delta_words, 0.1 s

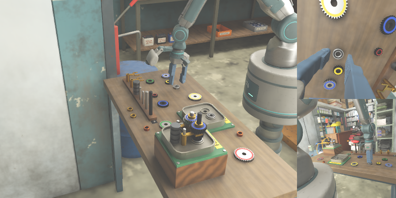R 118 726 1396, -12 99 -4, -93 -12 -35, 45. Base. Camera 1567, 0 51 86, 100 0 0

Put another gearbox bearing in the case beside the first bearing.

R near 1 B500500500
